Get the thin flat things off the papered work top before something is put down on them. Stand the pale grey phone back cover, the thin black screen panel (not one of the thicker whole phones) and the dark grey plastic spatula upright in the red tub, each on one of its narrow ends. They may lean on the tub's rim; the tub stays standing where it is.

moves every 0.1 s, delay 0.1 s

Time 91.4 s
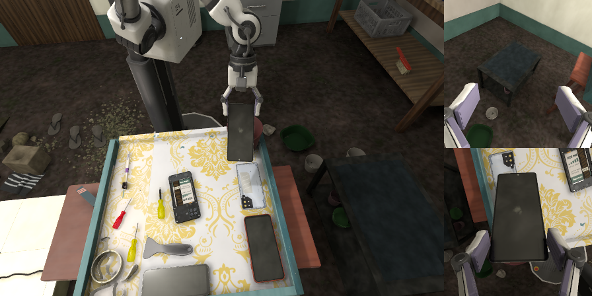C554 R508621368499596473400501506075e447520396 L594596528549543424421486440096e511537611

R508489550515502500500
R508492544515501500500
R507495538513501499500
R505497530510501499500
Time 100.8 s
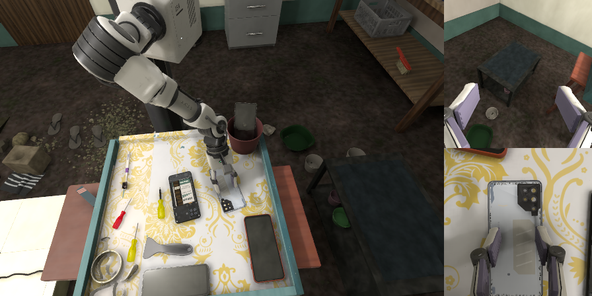C554 R495674338516589457406500466047e439563355 L594596528549543424421486441096e511537611

R497485511483501494500
R496488514482501493500
R495492517482500493500
R494495519483500494500
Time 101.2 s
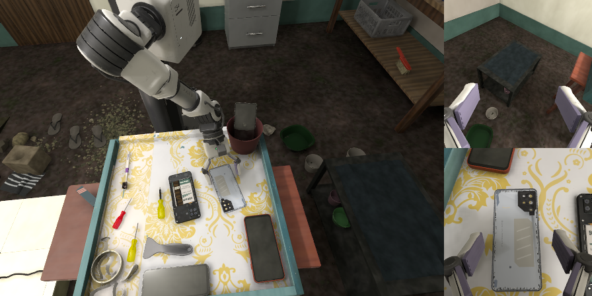C554 R494668342522575438406500467087e444561357 L594596528549543424421486440096e511537611

R494499518486501495500
R495501516489501496500
R496501510494500498500
hold
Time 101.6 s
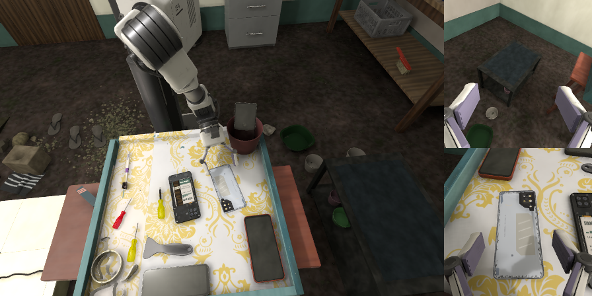C554 R493667348526561425405500467087e463563364 L594596528549543424421486440096e511537610

R498499500
hold
R499501500
R500509500500501499500
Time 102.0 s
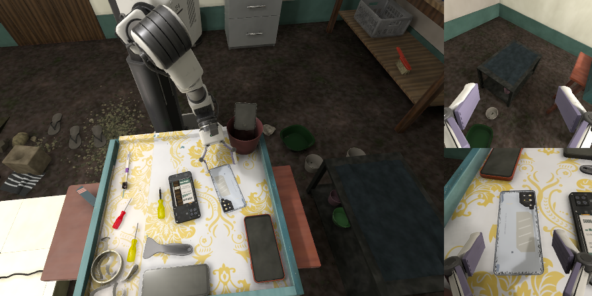C554 R492667350527558423406500467087e465563364 L594596528549543424421486441096e511537611

R500517499
R500519499500501500500
R500517500
R499513501
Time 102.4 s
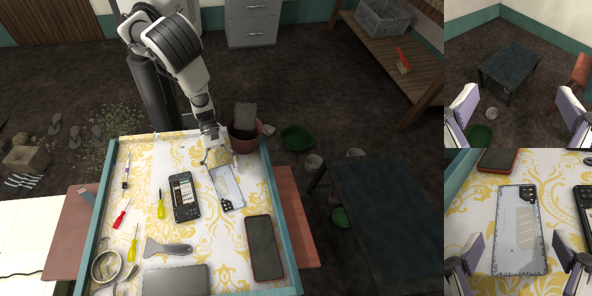C554 R493673350526557422405500468087e471568366 L594596528549543424421486440096e511537611

R498508500
R498505500
R499503500
hold
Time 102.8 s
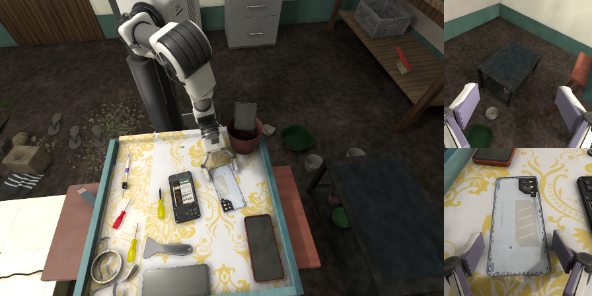C554 R493677350526557422405500468087e475572367 L594596528549543424421486441096e511537611

hold
R499500501500500500489
hold
hold
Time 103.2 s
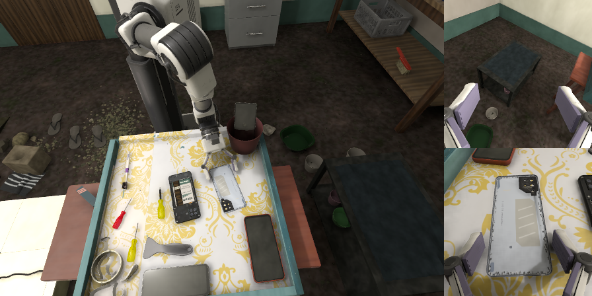C554 R493678350526557422405500468087e475572367 L594596528549543424421486441096e511537611

R500501498
hold
hold
hold
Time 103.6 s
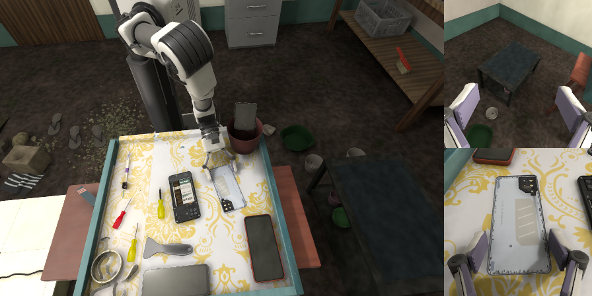C554 R493677350526557422405500469079e475572367 L594596528549543424421486441096e511537611

R499493500
R499482500
R499469500503501500500
R499459500505503501500
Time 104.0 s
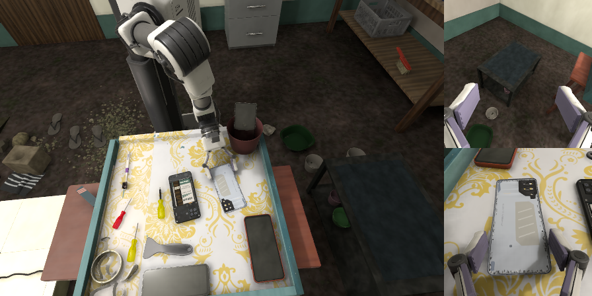C554 R493674350526558422405500468079e472569366 L595597528549543424421486441096e511537611

R500451503508504501500
R502446505510505501500
R505445508511506501500
R506446511512506502500
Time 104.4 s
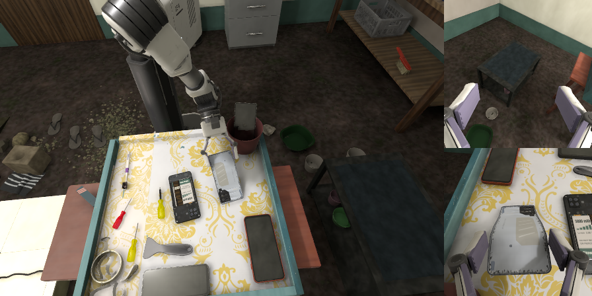C554 R493654351521566428404502473079e452550366 L594596528549543424421486441096e511537611

R509447516513506502500
R511449520515507502500
R513453524516508503500
R515458528516508502500
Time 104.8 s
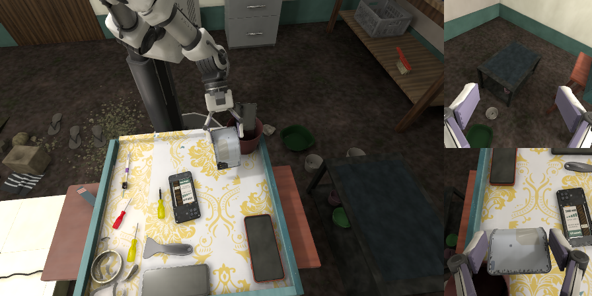C554 R496635356515578439402504482079e440529381 L594596528549543424421486441096e511537610

R517467531517508502500
R518474533518508502500
R519482533518508502500
R518490531518508502500
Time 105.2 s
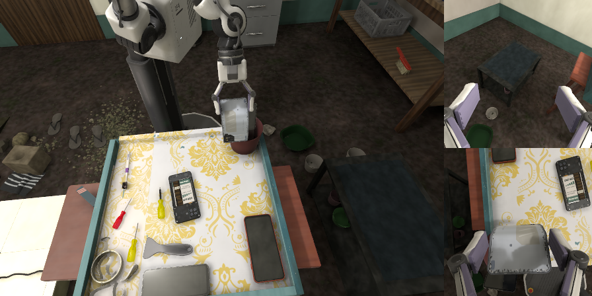C554 R503619368506590457400504494079e442516402 L594596528549543424421486440096e511537610

R515497527516507502500
R511501523514506502500
R508503518511505501500
R506505514508503501500
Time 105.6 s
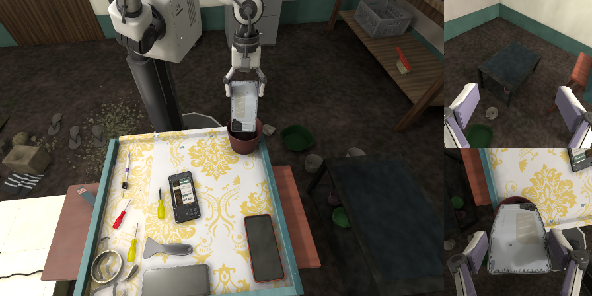C554 R511615381500598479400501506079e450515409 L594597528549543424421486440096e511537611

R503504508
R500502503502501500500
hold
R498500499
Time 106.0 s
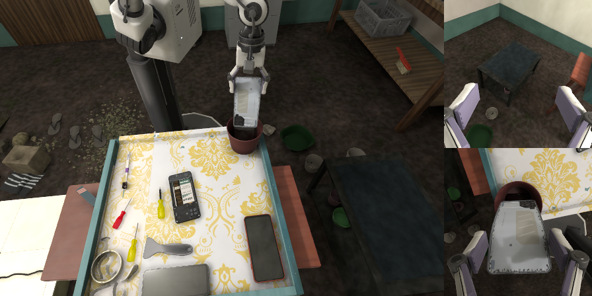C554 R514616386499599488400500509079e453516410 L594596528549543424421486440096e511537611

hold
hold
R499500499
hold
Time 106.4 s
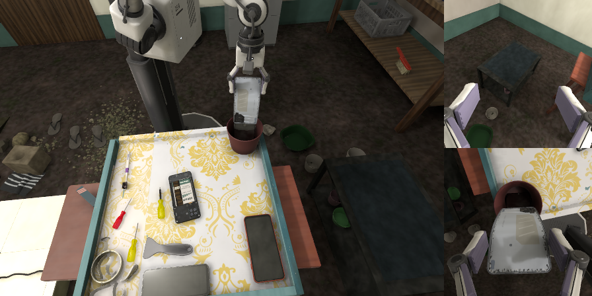C554 R513616386499599489400500510079e452516410 L594596528549543424421486441096e511537611

R498500499
hold
hold
hold
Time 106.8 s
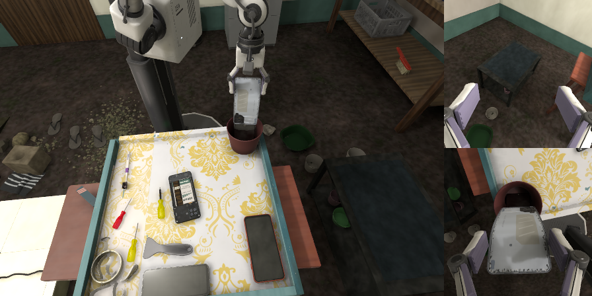C554 R513616386499599489400500510079e452516410 L594596528549543424421486441096e511537611

R499513501
R499526503
R500536505
R499539507
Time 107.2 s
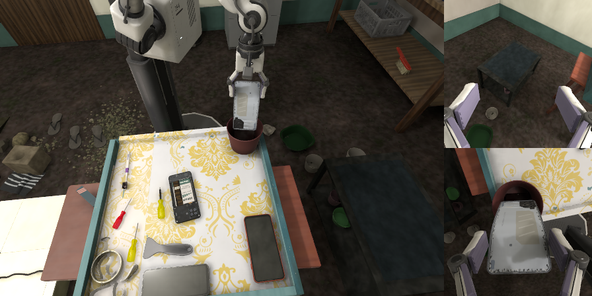C554 R513620386498599489400500510079e456517409 L594596528549543424421486441096e511537611

R499541509
R499539511
R499533512
R499526511
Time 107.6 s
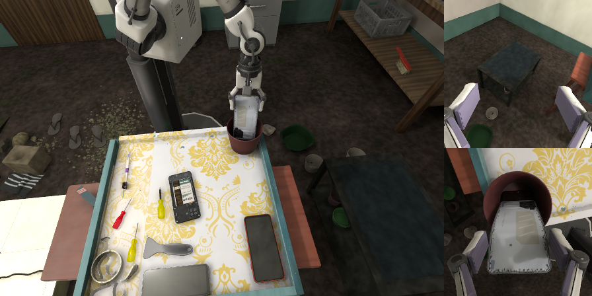C554 R514637389498599488400499510079e467523409 L594596528549543424421486440096e511537611

R499519509
R499513506500500500500
R499506503
hold
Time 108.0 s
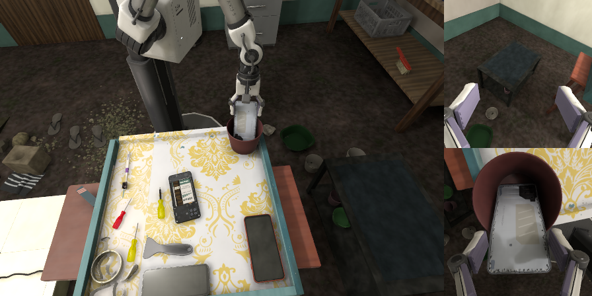C554 R514648394498599488400499510079e475527412 L594597528549543424421486440096e511537611

hold
hold
R498500499500500500514
hold
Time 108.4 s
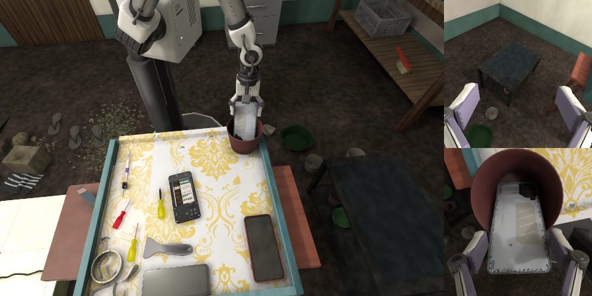C554 R514649394498599488400499510079e476527412 L594596528549543424421486441096e511537611

hold
hold
hold
hold
R499493496
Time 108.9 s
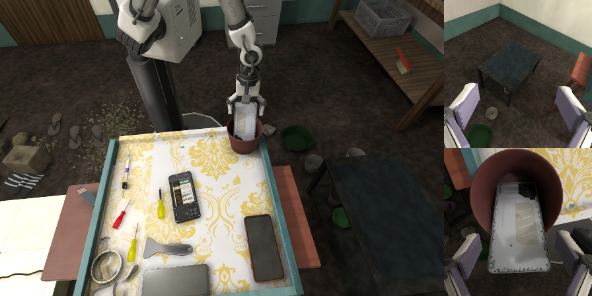C554 R514649394498599488400499510093e476527412 L594596528549543424421486441096e511537611

R498488492500501500500
R496487489498505501500
R494488486497511503500
R491490479495515505500
